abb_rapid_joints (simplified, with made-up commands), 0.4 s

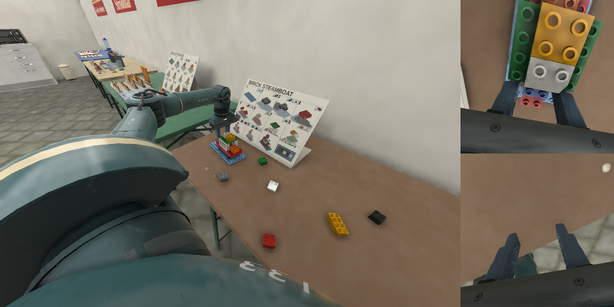R joints 111 89 -112 128 90 -89 -123, 321 -365 883, 0 0 -100, -30 -95 0, 48. L joints 81 67 -86 64 -91 84 79, 482 547 835, 0 -1 -100, -99 13 0, 41. Torso joints 319. Base. Head 47 40. Camera 87 63 1256, 52 56 -64, 74 -68 0
T_ROB_R: MoveAbsJ [110.8,89.0,-111.5,128.2,89.8,-89.1,-123.3], v10, fine, tool0;
T_ROB_R: g_MoveTo 47.9;
T_ROB_L: MoveAbsJ [81.0,67.4,-86.4,63.5,-90.6,84.2,78.6], v10, fine, tool0;
T_ROB_L: g_MoveTo 40.5;
Set_torso [318.9];
Set_base [0.0,0.0,0.0];
Set_head [47.5,40.1];

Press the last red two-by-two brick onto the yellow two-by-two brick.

T_ROB_R: MoveAbsJ [110.8,89.1,-111.5,128.2,89.8,-89.1,-123.3], v10, fine, tool0;
T_ROB_L: MoveAbsJ [83.9,68.1,-85.3,64.7,-91.2,88.1,79.1], v50, fine, tool0;
T_ROB_L: g_MoveTo 52.5;
Set_base [-0.1,0.0,0.0];
